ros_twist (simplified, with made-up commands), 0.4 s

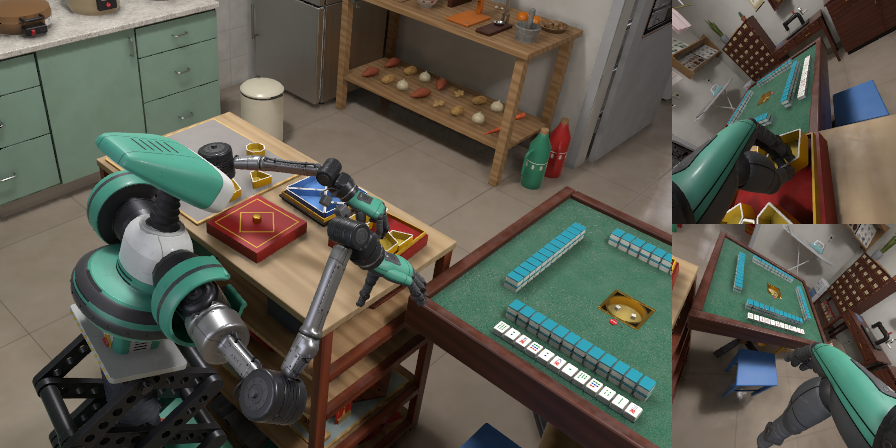R 393 -458 259, 1 1 -100, 94 -33 0, 96, tips 15 -12 123, 21 106 124, 4 106 125, -13 107 122, -28 104 102. L 654 -100 77, 14 -16 -98, -60 78 -21, 0, tips 15 -40 124, 24 -53 126, 7 -53 125, -10 -43 56, -22 -42 51. Base. Camera -345 -1223 1194, 49 64 -58, 82 -57 6

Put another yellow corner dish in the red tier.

right_twist: {linear: {x: 0.000, y: 0.000, z: 0.000}, angular: {x: 0.00, y: 0.00, z: 0.00}}
right_gripper: {position: 0.096}
right_thumb: {thumb_x: 0.000, thumb_y: 0.000, thumb_z: 0.000}
right_index: {index_x: 0.000, index_y: 0.000, index_z: 0.000}
right_middle: {middle_x: 0.000, middle_y: 0.000, middle_z: 0.000}
right_ring: {ring_x: 0.000, ring_y: 0.000, ring_z: 0.000}
right_little: {little_x: 0.000, little_y: 0.000, little_z: 0.000}
left_twist: {linear: {x: -0.003, y: -0.006, z: -0.028}, angular: {x: 0.00, y: 0.00, z: 0.00}}
left_gripper: {position: 0.000}
left_thumb: {thumb_x: 0.000, thumb_y: 0.000, thumb_z: 0.000}
left_index: {index_x: 0.000, index_y: 0.000, index_z: 0.000}
left_middle: {middle_x: 0.000, middle_y: 0.000, middle_z: 0.000}
left_ring: {ring_x: 0.000, ring_y: 0.000, ring_z: 0.000}
left_little: {little_x: 0.000, little_y: 0.000, little_z: 0.000}
cmd_vel: {linear: {x: 0.000, y: 0.000}, angular: {z: 0.000}}
